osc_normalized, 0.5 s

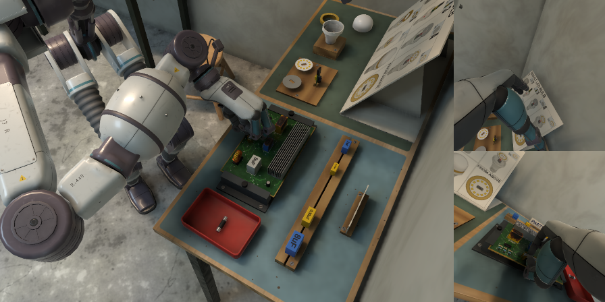R 538 152 42, 25 4 -97, 93 28 25, 0, tips 24 44 133, 27 73 136, 9 56 78. L 560 393 370, 71 28 -65, 37 -93 0, 119, tips 21 13 152, 30 -130 154, 6 -130 154. Base. Camera 973 -187 784, -49 29 -82, 59 80 -6

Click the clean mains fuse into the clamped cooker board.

[-0.001, -0.001, 0.077, 0.000, 0.000, 0.000, 0.93, 0.000, 0.000, 0.000, 0.000, 0.000, 0.000, 0.000, -0.013, 0.056, 0.000, 0.000, 0.000, 0.000, 0.000, 0.000, -1.00, 0.000, 0.000, 0.000, 0.000, 0.000, 0.000, 0.000, 0.000, 0.000, 0.000, 0.000, 0.000]
